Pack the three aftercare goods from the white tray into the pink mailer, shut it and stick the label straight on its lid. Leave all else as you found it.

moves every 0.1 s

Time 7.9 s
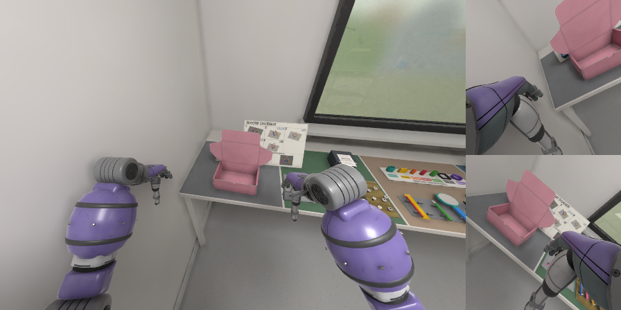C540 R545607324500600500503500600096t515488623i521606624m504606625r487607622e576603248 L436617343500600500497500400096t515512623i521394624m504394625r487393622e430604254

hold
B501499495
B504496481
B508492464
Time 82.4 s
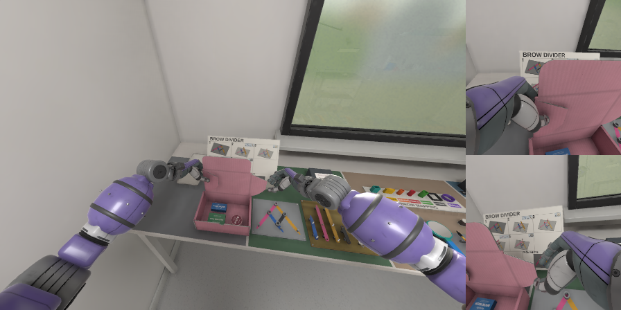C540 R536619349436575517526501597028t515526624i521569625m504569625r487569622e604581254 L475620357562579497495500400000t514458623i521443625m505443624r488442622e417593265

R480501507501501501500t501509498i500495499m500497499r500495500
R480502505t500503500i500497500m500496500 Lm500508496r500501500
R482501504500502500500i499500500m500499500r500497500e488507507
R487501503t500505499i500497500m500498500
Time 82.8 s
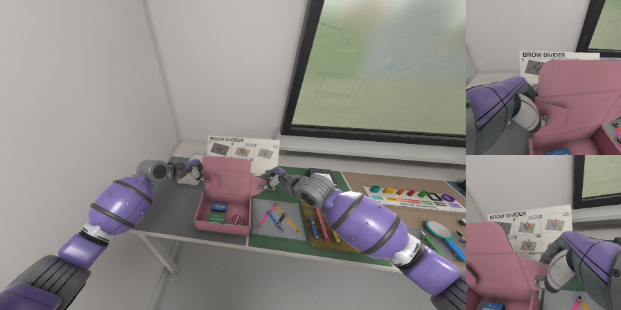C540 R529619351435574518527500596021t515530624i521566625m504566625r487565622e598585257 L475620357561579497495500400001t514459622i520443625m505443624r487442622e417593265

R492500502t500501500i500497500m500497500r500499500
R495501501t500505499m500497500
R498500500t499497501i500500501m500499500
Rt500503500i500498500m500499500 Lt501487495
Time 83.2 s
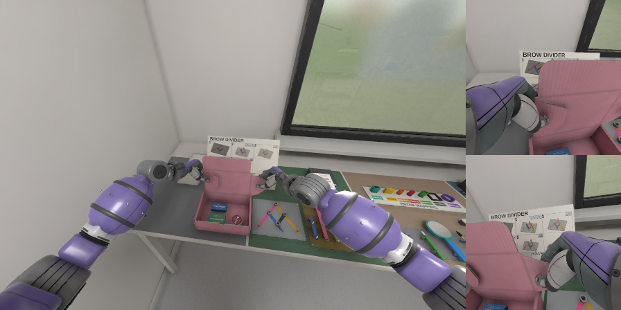C540 R527620351436574518528500596016t515532623i521563625m504563625r487564622e596586258 L475620357561579497495500400001t514459622i520443625m505443624r487442622e417593265

Rt501510497i500493498m500497499r500495500
Rt500502501i500496500m500496500
Rt499500501i500497500m500496500r500495500
Rt499497502i500499501m500496501r500495500
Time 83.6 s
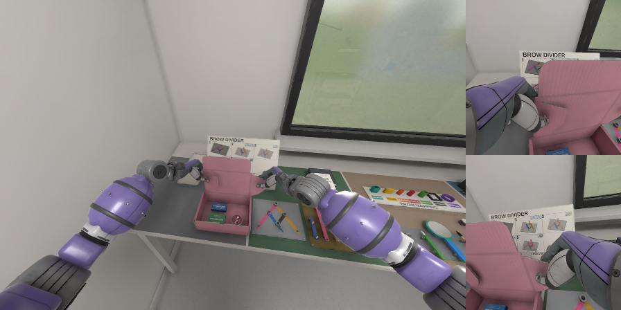C540 R527620351436574518528500596008t515536624i521559625m504560625r487559622e596586258 L475620357561579497495500400001t514459623i520443625m505443624r487442622e417593265

Rt500502501i500496501m500496501r500495500
Rt500503500i500496500m500495500r500494500
Rt500504500i500495500m500494500r500495500
Rt500505500i500495500m500494500r500500499
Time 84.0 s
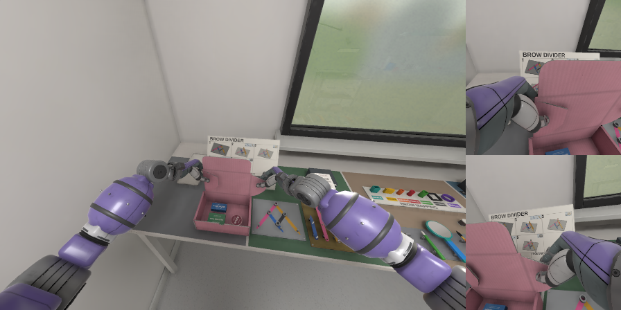C540 R527620351436574518528500596001t515538625i521554626m504553626r487553622e596586258 L475620357561579497495500400001t513459623i520443625m505443624r487442622e417593265

Rt500504499i500498499m500499499r501498499
R500500500t501514494i499493496m501498497r501497499 Lt500487495
Rt503523490i499489494m501495496r501497499
Rt503524489i499487494m501493496r500497498
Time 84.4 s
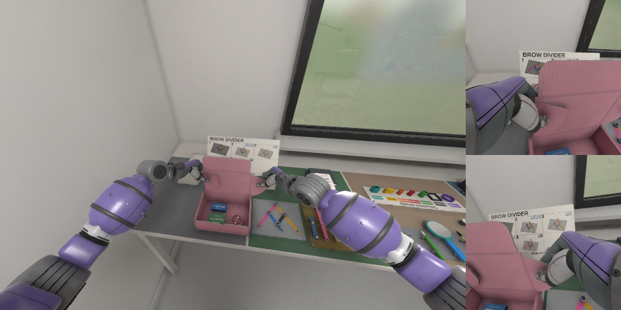C540 R527620351436574518527500596000t515540624i521553625m504553625r488553622e596586258 L475620357562579497495500400001t513459623i520443625m505443624r487442622e417593265

Rr500496498
Rr500497499
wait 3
R500500499500503500500
R500500498500506500500r501496498
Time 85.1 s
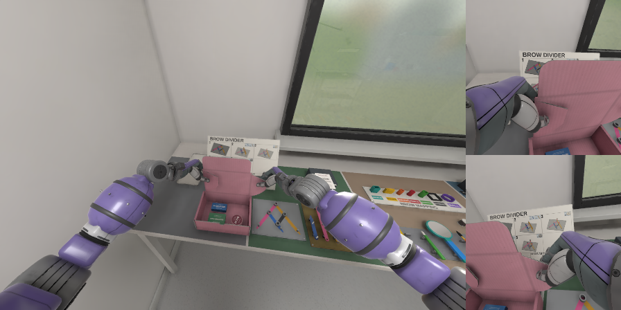C540 R527620351436575520530500595000t515540624i521553625m505553625r487553622e596586258 L475620357561579497495500400001t513459623i520443625m505443624r487442622e417593265

R499500496500510500500
R498499495500515500500
R498500494500518500500 Lt499487495
R497500494500519500500
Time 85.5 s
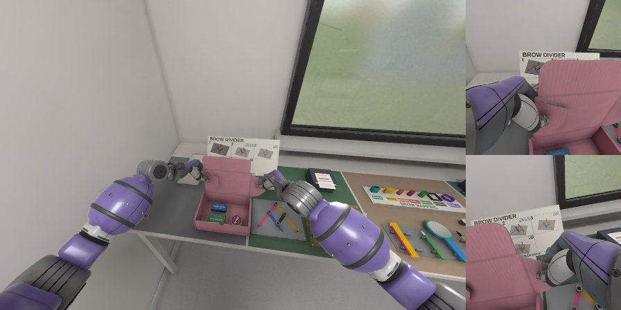C540 R526620349442575533550500587000t515540624i521552625m505553625r488554622e590593254 L475620357561579497495500400001t513459623i520443625m505443624r487442622e417593265

R496500494500519500500
R496499494500519500500 Li500508497
R495499494500518500500e475514498
R495499495500519500500e473513500
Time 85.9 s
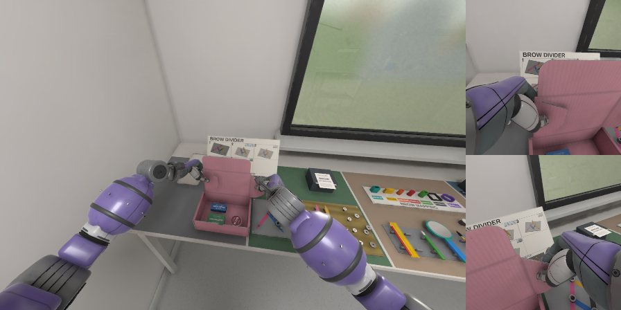C540 R525619347454575548572500570000t515540624i521552625m505553625r488555622e579601251 L475620357561579497495500400001t513459623i521443625m505443624r487442622e417593265

R494500495500519500500e470512500
R493500495500519500500i499490495m500494497r501494497e468511501
R492500495500519501500e467509502
R492500495500519501500e466507503 L500500500
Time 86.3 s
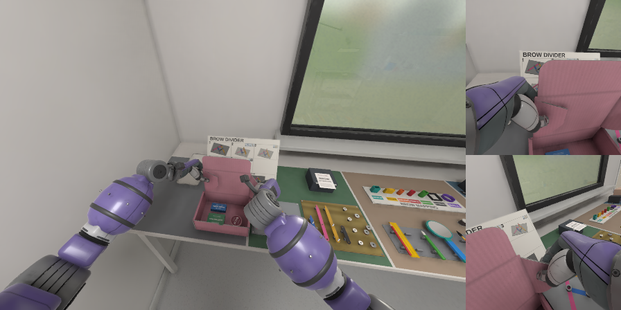C540 R523619345467574558587500550000t515540624i521552624m504553625r488555621e566605251 L475620357561579497495500400001t513459623i521443625m505443624r487442622e417593265

R491499496501519500500e466504504
R490500497501519500500e466502506
R488500498501519501500
R487500498501518501500
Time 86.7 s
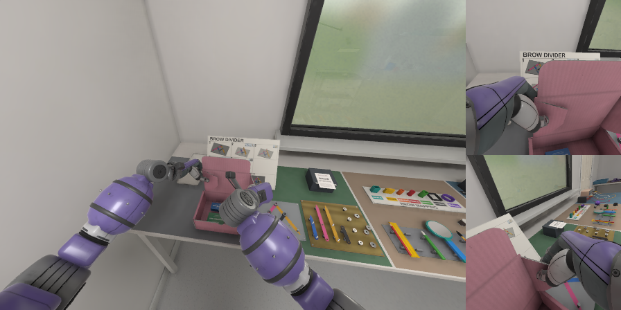C540 R519619344486573566598500521000t515540624i521553625m504553625r488554621e552606254 L474620357561579497495500400001t513459623i521443625m504443624r487442622e417593265

R486500499501516500500t504522490i499488495r500496498 Lt500485494
R485500501501514500500e474492514 Lt501483492i500510496
R484500504501511500500e480490517 Lt501480491i500512496m500509496r500502499
R486500505501508500500i500485494r500499500e484491516 Lt502479490i499512495m500510495
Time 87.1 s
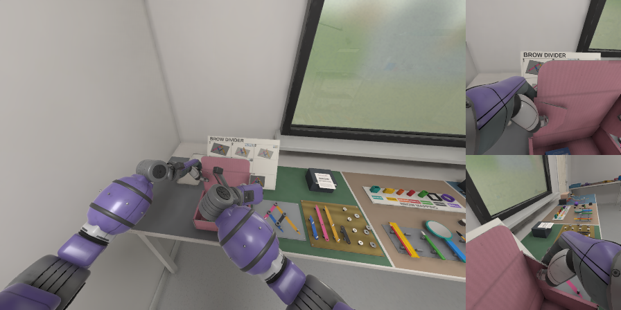C540 R515619344499572569600499502000t516541623i520555625m504553624r488551619e540604259 L474620358561579497496500400000t512458622i521443625m504442624r487441622e417592265

R489500504501505500500r500501501e490493512
R491500504500502501500e495494509
hold
hold
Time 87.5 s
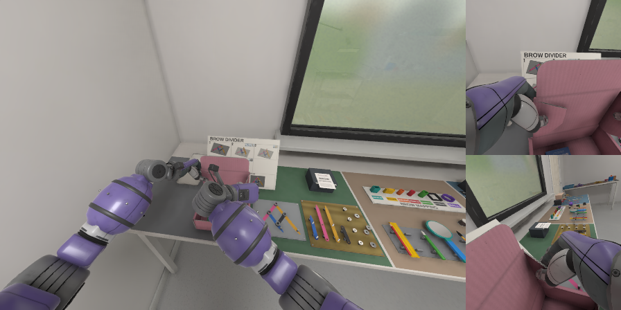C540 R513619346503572569600500496000t517541623i521556626m504552624r488552620e537601262 L474620358561579498496500400000t512458622i520443625m504442624r487441622e416592265

Rt501520491r500499500
hold
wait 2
R496500501t500516494i499487495m500497499e503498505
R495500502t500505498i500495498m500499499e504496507
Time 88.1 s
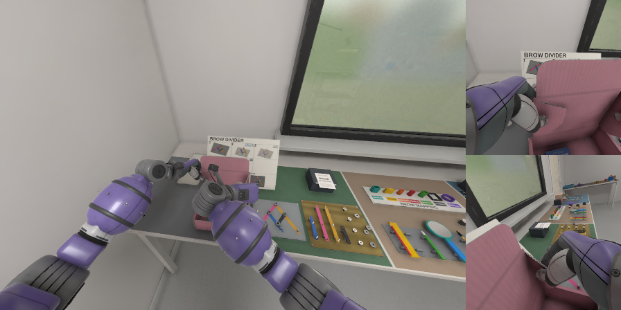C540 R513619346503572569600500496000t517541623i521556626m504553624r488551620e538601263 L474620358561579498496500400000t512458622i520443625m504442624r487441622e416592265

R495501502t500499500i500501500m500501500r500501500e504496507
R494501502t500499500m500501500r500502500e503497506
Rr500501500e504498505
R499500500500496500500t500499500i500497499r500501500
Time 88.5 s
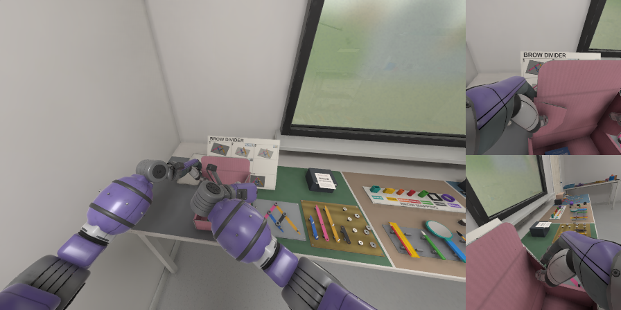C540 R511619346503572569600500496003t517540624i521561627m504555625r488552620e539600266 L474620357561579497496500400000t512458622i520443625m504442624r487442622e417592265

R502500498500494500500t500497500i500498499m500502500r500503500
R505501496499491500500t499490500i500504498m500509500r500510501
R508501496499488500500t499495500i500499498m500504500r500505501
R511500495500485500500t499493500i500503497m500507500r500508501
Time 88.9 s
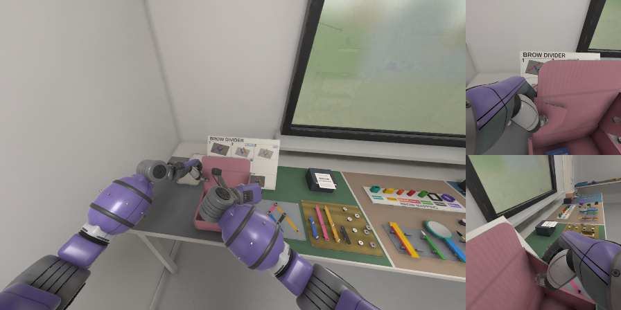C540 R513619344495572569600500508015t517533624i521564626m504561625r488559621e546602263 L475620357561579497495500400000t512458622i520443625m504442624r487442622e417593265

R513500495500484500500t499496500i500500498m500503500 Lt501487495i500509497m501508496r501500500
R513500496500483500500t499491500i500507498m500508500r500510500e539501490 Lt501488495
R513500497500482500500t499496501i500504500m500504501r500505500e542498491
R513500497500481500500t499492501i500507501m500507500r500508500 Li500508497
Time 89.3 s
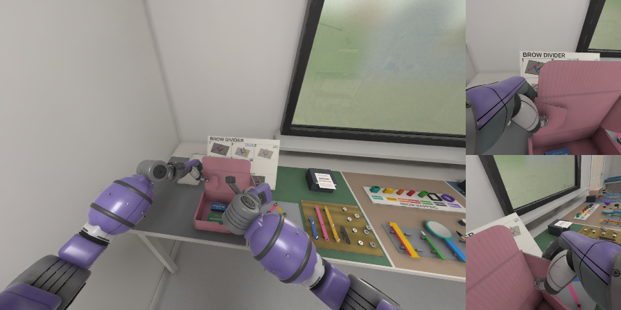C540 R518619342475572565593500536028t515526624i521569624m504568625r488568621e562603259 L475620357562579497495500400001t512459622i520444625m504443624r488441622e417593265

R513500496500481500500t500496500i500503501m500504500
R512499493500481500500t500494500i500504501m500506500r500506500
R512498490499481500500
R512497487499481500500m500502500e542484488
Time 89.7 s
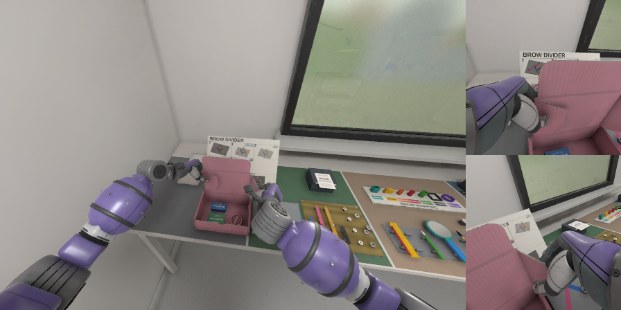C540 R523618339458573555580500560039t515520624i521574625m504574625r488574621e580600253 L475620357562579497495500400001t512459622i521444625m504443624r488441622e417593265

R513496487499481500500t500499500e544480489
R515497491498481499500
R517499499496481499500
R519500508496482499500
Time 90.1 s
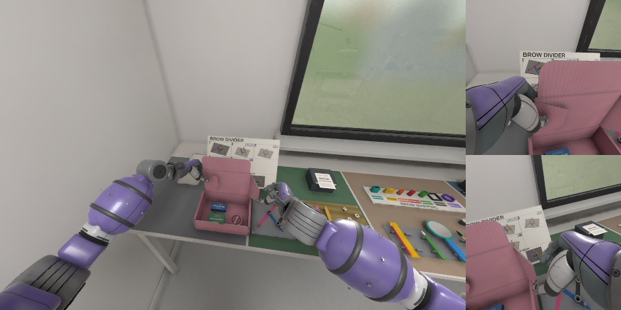C540 R529617335446575539560502580039t515520624i521574625m504574625r488574621e597590250 L475620357561579497495500400001t512459622i521444625m504443624r488441622e417593265

R519502514496482499500
R516503518496481499500
R511504520496482498500
R507504522497483498500
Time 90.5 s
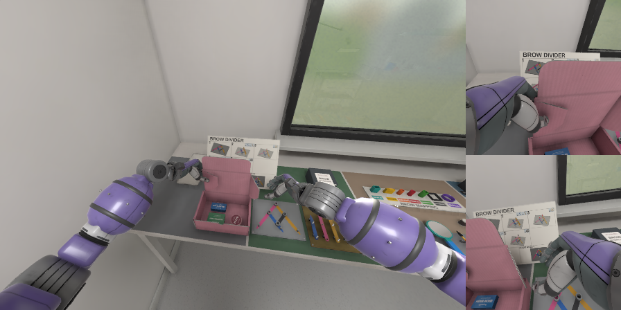C540 R534619341440578521539505592039t515520624i521574625m504574625r488574621e605579254 L475620357561579497495500400001t512459622i521444625m504443624r488441622e417593265

R503504522499484498500
R501504518500487499500e499486518
R500503511500492499500
R501501505
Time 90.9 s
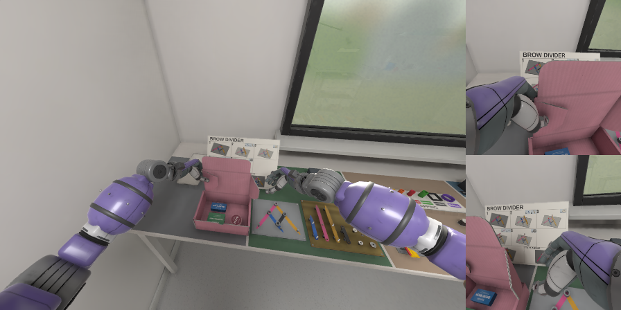C540 R535621349439579509521505598039t515520624i521574625m504574625r488574621e605573261 L475620357561579497495500400001t512459622i521444625m504443624r488441622e417593265

R500500501499499500500 Lr499500500
hold
hold
R498501500m500501500
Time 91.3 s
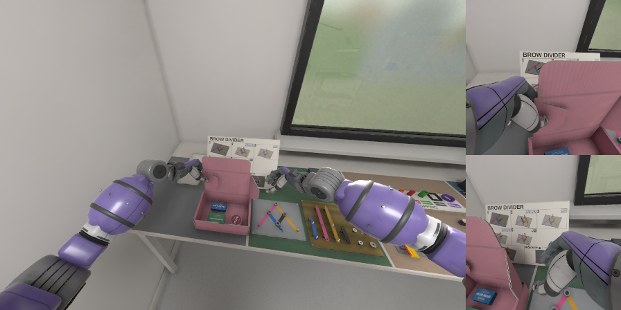C540 R535620349439579508520506598039t515520624i521574625m504574625r488574621e605573261 L475620357561579497495500400001t512459622i521444625m504443624r487441622e417593265

R496501500501500500500t500497500i500503500m500503500r500503500
R492500500
R489499501501501500500
R488500501t500497500i500503500m500503500r500503500
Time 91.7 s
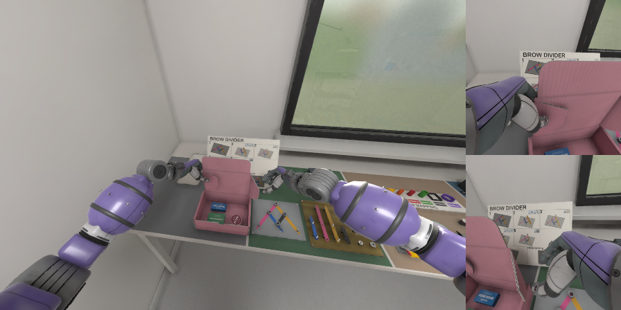C540 R531620349439579509521505598045t515517624i521577625m504577625r488577621e604575262 L475620357561579497495500400001t512459622i521444625m504443624r487441622e417593265

R487500500
R488500499t500496500i500504500m500504500r500504500
R488500499t500498500i500502500m500502500r500502500
R488500499t500497500i500502500m500502500r500502500
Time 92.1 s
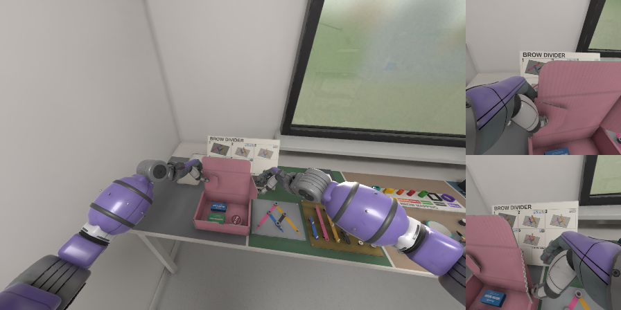C540 R526620349439579509521505598052t515514624i521580625m504580625r488581621e601577263 L475620357561579497495500400001t512459622i521444625m504443624r487441622e417593265

R487500499
R487500499
R487500499t501501500r500498500
R486500500t501506500i500497500m500498500
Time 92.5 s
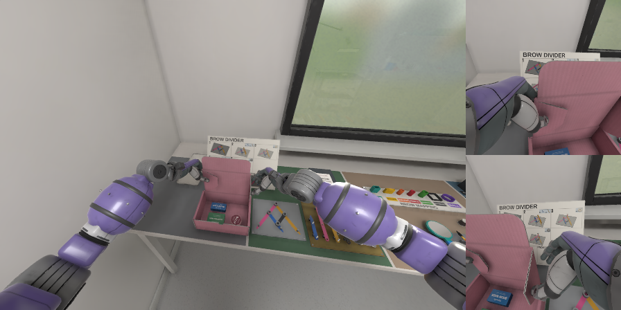C540 R521620349439579509521505598053t514513624i521581625m504581625r488580621e598579265 L475620357561579497495500400001t512459622i521444625m504443624r487441622e417593265

R486500502t501512499i500494500m500497500r500496500
R487500503t502520497i500489499m500494499
R489500503t503521496i500488499m500493499r500495500
R491500504t503522494i499486497m500491498 Lr501504499
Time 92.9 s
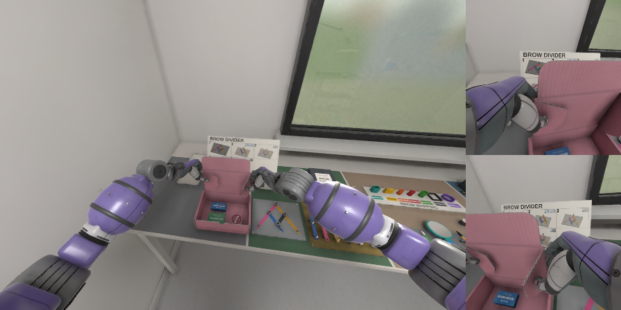C540 R516620350439579509521505598026t514531622i521571625m504574624r488576621e594581267 L474620357561579497496500400001t512459622i521443625m504443624r487441622e417593265

R492500504t503515496i499490498r500494500e494500506 Lt502485494i500509497
R492500503i500492498e495499506 Lt502483493i500510496
R492500503501500500500 Lt503480491i500512496m500509496r501504499
R494500503t502507498i500494499m500499500 Lt503479490i499512495m500509495
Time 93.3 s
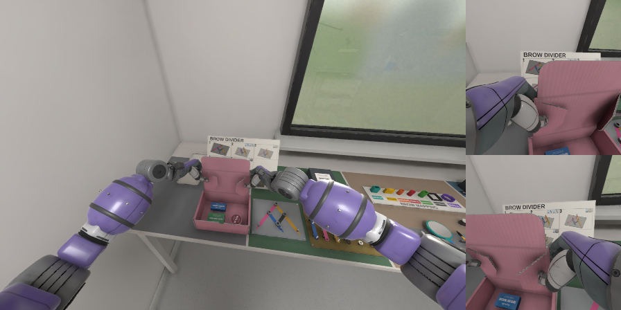C540 R513621351440579510521504598013t515540620i521566623m504569623r488571621e592581269 L474620357561579497496500400000t512459622i521444625m504443624r488442622e417592265

R494499503t502511496i500488497m500493499r500498500
R495499503t502511496m500492499r500493500 Lt503478490m501509495
R495500502i500489497r500493500
R496500502t503510497i500490498m500495500r500493500
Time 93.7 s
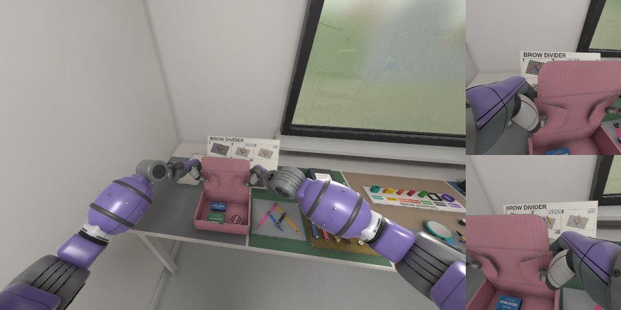C540 R512621352440579510522504598002t515544619i521560623m504562623r488565621e590582270 L474620357561579497496500400000t512459622i521444625m504443624r488442622e417592265

Rt502510497
R497499501i500491498m500496500r500497500
R497500501t503513495i499489497m501495499r500496499
R497500501m501494499
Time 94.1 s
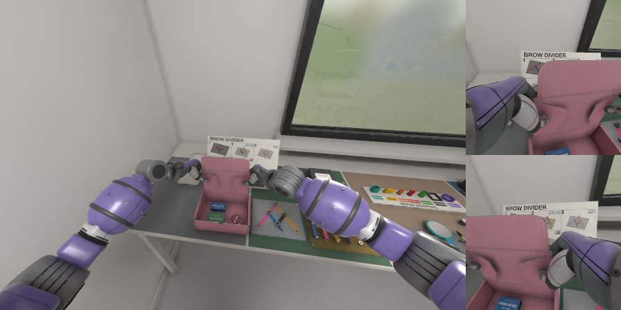C540 R512621353440579510522504598001t514544620i520559624m504561624r487562622e590582271 L474620358561579498496500400000t512458622i521444625m504443624r488442622e417592265

Rt503514494i500489496
Rt503515494i500488496m500494498
Rm500494498
Rt504516493
hold
Ri500487495m500493497
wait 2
R497500501 L503500501
R498500502 L502500502t505478490i500513495r500503499
R499499504 L502499504
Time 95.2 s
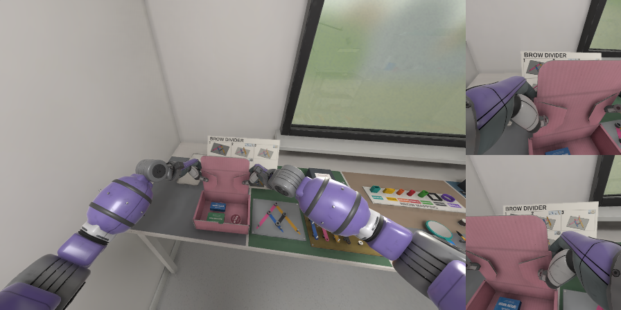C540 R512620354440579510522504598000t515544621i521558624m504560624r487561621e589581271 L474620358561579497496500400000t512458622i521444625m504443624r488442622e417592265

R500499506 L502499506
R500499508 L502499508
R500500509 L502500509
R500500509 L502500509
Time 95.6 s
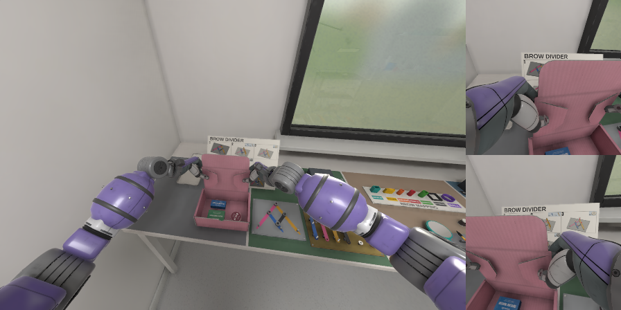C540 R512620357439579510521504598000t515544621i521558624m504560624r487560621e588581272 L474620361561579497495500400000t513458622i522444625m504443624r488442622e418591268

R500500508 L502501508
R500501507 L502501506
R500501504 L502501504
hold
